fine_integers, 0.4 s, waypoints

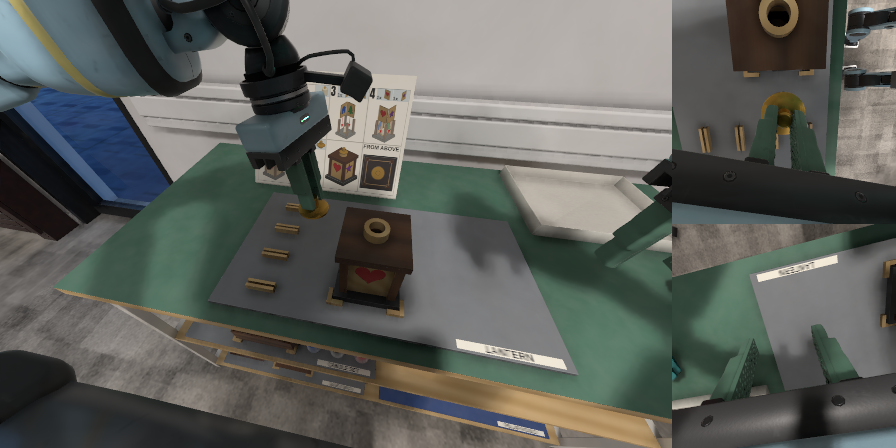R 406 -276 223, 0 -1 -100, 1 100 -1, 54. L 465 93 204, -6 -20 -98, -96 27 0, 14. Base. Head 10 46. Camera 222 14 411, 68 12 -73, 17 -99 0
40623,-27591,22324,212,31415,-84,5387,46480,9269,20379,17989,-23618,1861,1403,0,0,0,1729,8113

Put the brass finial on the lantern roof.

40639,-27645,22286,212,31419,-73,5387,46428,1073,21586,17901,-23644,1966,0,1,4,0,1733,8109
